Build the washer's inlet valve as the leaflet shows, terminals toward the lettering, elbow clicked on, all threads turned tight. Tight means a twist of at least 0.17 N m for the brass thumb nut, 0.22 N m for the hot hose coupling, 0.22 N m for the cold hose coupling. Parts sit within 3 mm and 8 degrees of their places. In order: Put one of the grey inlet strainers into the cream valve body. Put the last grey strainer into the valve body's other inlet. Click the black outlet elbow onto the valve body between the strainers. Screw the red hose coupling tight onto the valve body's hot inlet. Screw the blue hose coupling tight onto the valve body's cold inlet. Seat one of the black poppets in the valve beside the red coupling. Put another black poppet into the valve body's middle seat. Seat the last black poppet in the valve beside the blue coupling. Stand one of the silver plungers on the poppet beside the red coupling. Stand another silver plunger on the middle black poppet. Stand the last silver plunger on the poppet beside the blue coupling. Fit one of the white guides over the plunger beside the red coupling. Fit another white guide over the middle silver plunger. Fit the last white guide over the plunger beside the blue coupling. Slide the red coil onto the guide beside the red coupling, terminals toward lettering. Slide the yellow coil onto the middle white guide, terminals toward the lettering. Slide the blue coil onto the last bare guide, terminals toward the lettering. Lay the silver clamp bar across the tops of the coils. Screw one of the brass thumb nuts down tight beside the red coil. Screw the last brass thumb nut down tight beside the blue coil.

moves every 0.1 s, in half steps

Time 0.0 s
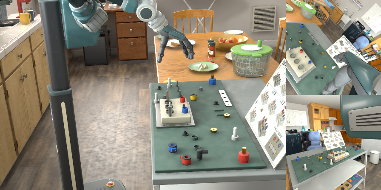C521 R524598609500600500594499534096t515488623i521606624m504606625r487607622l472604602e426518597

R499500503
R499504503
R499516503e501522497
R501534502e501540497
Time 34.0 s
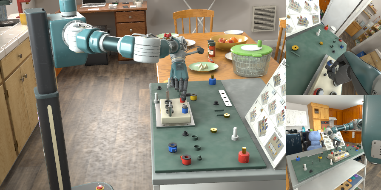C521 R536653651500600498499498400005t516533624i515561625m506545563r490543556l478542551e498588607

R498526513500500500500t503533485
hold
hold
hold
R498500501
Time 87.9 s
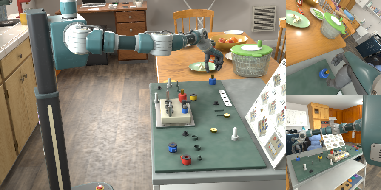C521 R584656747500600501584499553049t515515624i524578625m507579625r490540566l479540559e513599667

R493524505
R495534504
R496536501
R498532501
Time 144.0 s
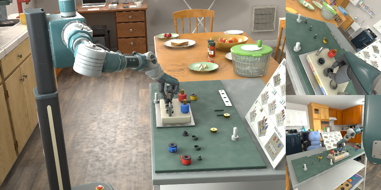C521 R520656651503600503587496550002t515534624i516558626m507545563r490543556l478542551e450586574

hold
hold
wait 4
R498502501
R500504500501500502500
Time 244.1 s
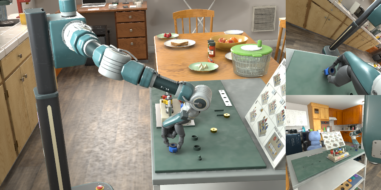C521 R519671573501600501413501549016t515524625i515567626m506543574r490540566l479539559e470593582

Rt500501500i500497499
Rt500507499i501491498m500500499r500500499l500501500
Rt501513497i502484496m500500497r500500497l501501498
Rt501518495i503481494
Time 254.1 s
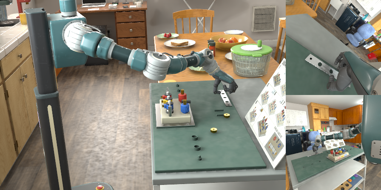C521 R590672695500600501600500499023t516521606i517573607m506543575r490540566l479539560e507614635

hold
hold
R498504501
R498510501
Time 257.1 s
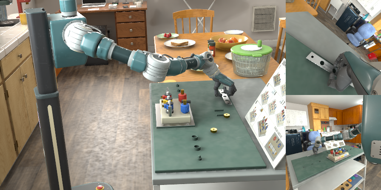C521 R590675695500600501600500499012t517527607i517565608m507543569r490540561l479540555e506615636

R494466500t501507497m500500497r500500497l500500498
R484450491e502476476
R468432482m500500497r500501497l500501498e497468456
R450424469
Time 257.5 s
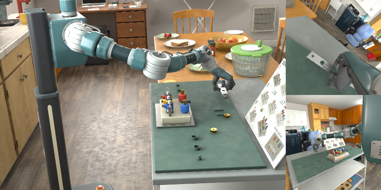C521 R587666693500600501600500499013t518527607i517565608m507543566r490540558l479540553e506611630

R438426465
R430430459t500507497m500501498r499501499l500501499
R426434459
R422444456
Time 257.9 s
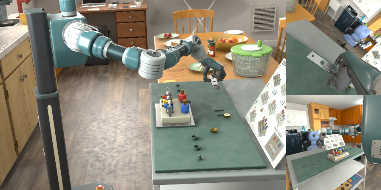C521 R574651685501600501600499499013t518527607i517565608m507544563r490542557l478541552e501605615

R416458452m500501499r500502499l500501499e459474428
R413474448e452474426
R408488446
R408496446
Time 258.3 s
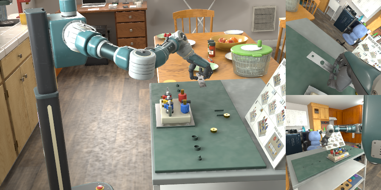C521 R556646674501600501600499499013t518527607i517565608m507545563r490543556l478542551e491600600

R408498446
R408500446
R408500446
R408500446
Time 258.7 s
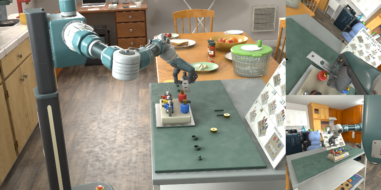C521 R537646663501600501600499499013t518527607i517565608m507545563r490543556l478542551e477595586

R411498449
R425504457
R441510466
R465516481
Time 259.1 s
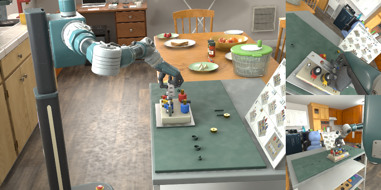C521 R522647653501600501600499499013t518527607i517565608m507545563r490543556l478542551e462587578

R483518493
R496512499
hold
R498498501
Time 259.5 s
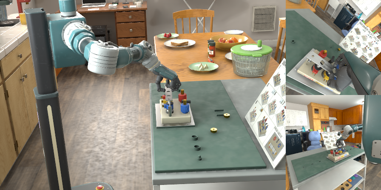C521 R520650652500600501600500499013t518527607i517565608m507545563r490543556l478542551e460587577

hold
hold
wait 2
R498500501491500499500
R500504500486500497500
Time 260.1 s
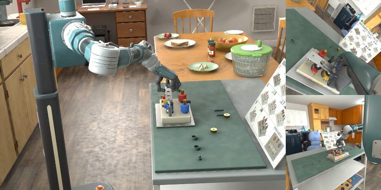C521 R520650652501600497600499499013t518527607i517565608m507545563r490543556l478542551e461587577

R498508501
R498508501496500499500
R496508501t499507496i502492497
R496510501
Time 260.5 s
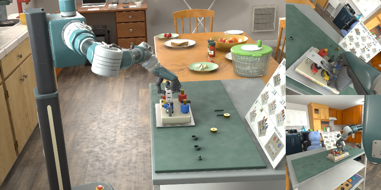C521 R520652651501600494600499499013t518527607i518565608m507545563r490543556l478542551e463589578

R498514501
R498516501
R498524501
R498528501
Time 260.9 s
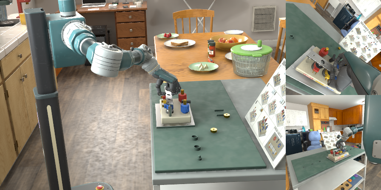C521 R520655651501600494600499500012t517529605i518565609m507545563r490543556l478542551e464589579

R498520501
R498508501
hold
hold
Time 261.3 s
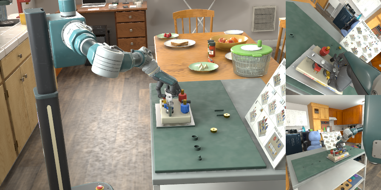C521 R520657651502600494600498500012t517529606i518565608m507545563r490543556l478542551e464590579

hold
Rt500504499i500494498
Rt500501499i500498499
Rt500499500i500501500
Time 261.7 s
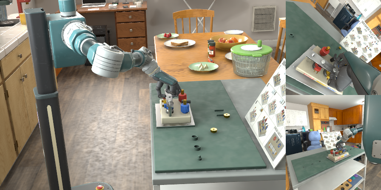C521 R520657652502600494600498500012t517528606i518566608m507545563r490543556l478542551e464590579

R498504501
Rt499498500i500502501
Rt499497500i500503500
R496492501502500499500t499494501i499507500m500499502r500499501l500499501
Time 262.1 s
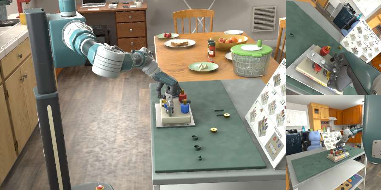C521 R520657651501600494600499499017t517525606i518568608m507545563r490543556l478542551e464590579

R498482501504500501500t500494500m500499505r500500503l501497503
R498466501507500502500t500497500i499503500m500499506r500499505l501497504
R498458501507500502500m500500506r500497505l501499505
R496462501506500500500m500500506r500498505l500500504
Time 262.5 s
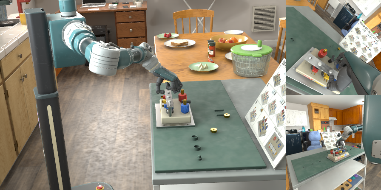C521 R520651651501600499600499499023t517521606i517573608m507544570r490541561l479539556e461587578

R497474503504500501500m500500505r500500503l500500502
R498488501503500501500i500500499r500501503l500500502
Rr500500502
R498498501l501500502
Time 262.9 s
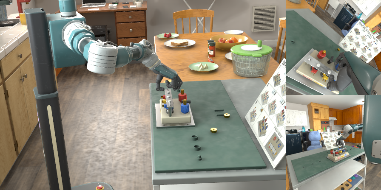C521 R520648651500600500600500499022t517521606i517573607m507544574r490541565l479539559e460586577

Rr500499501
Ri499500501
Rt500499504i499503506m499499505
Rt501490513i501513515m499504523
Rt501478517i503525516m498528544
Rt499471512i505527509m499552544
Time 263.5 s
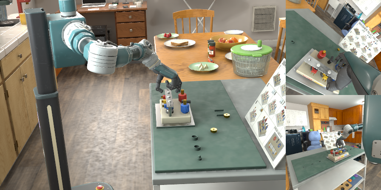C521 R520648651500600500600500499042t518511619i517588623m505549599r490540566l479539559e460586577

Rt500478504i505515502m500552526
Rt498488499i505505500m503537507
Ri503503500m502517500
hold
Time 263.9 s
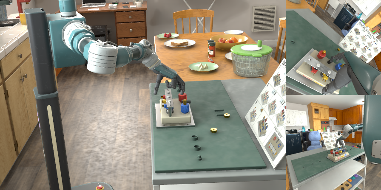C521 R520648651500600500600500499096t516489623i523605625m506604625r490540566l479539559e460586577

hold
Rm500501500
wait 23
R498498501t500502501i500499500
R506490494500496500500t500511502i500494501m500494500
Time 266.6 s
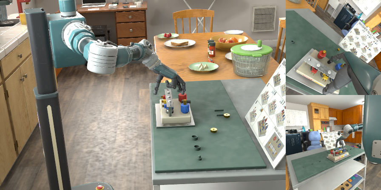C521 R520648651500600500600500500096t515489623i523602626m506606625r490540566l479539559e460586577

R515482484500490500500t500516501i500489500m500488500
R528482466500480500500m500488500
R542488451500470500500t500509499m500488500e454476485
R551494441500464500500t500510500i500494499m500488500e460482489
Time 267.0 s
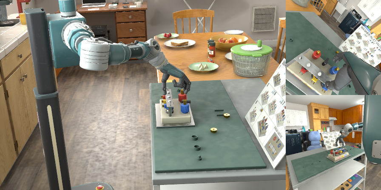C521 R528645643499600500599500516071t515506624i523592625m506591625r490540566l479539559e454582575

R555498440501464497500t500514500i500489500m500488500
R556498437501462497500t500514500i500488500m500488500
R556498437499462498500i500488500m500488500
R558498436499462498500t500502500i500494500m500495500
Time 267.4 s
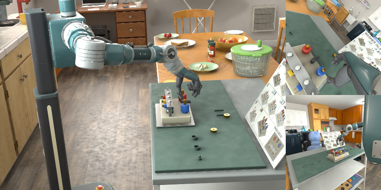C521 R540645630500600501591499542041t515520624i523577625m506575625r490540566l479539559e451580574

R556502437500462500500t500501500i500495500m500495500
R556514437500462500500t500499500i500499500m500499500
R555528440499462498500t500504499i500497499m500496499r500500499l500500499
R554548442499462498500t500499500i501500500m500499500r500500501l500500501
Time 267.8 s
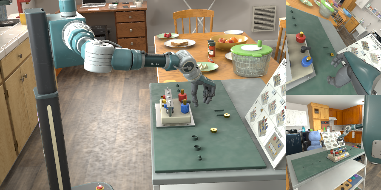C521 R553649616500600501576499565036t515521624i523574625m506572625r490540565l479539559e457584576

R552562443499464498500t500504500i500498500m500497500r500500499l500500499
R544566450499468498500t500500501m500501500r500500501l500500501
R533562461499476498500t500502500m500499500
R518546479499486498500t500499500m500501500
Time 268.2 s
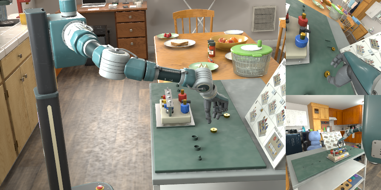C521 R562663607501600502562498579034t515523624i523572625m506571625r490540566l479539560e469593581

R505528492497494499500
R499510498
hold
hold
R497498503500500500500
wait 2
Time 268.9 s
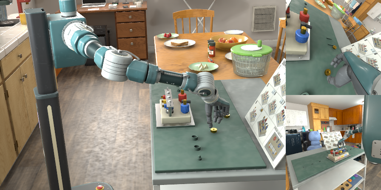C521 R562665606501600501561499580036t515522624i523572625m506572625r490540566l479539560e471595583

R498498501
hold
R498500501
R496506501
R496514501
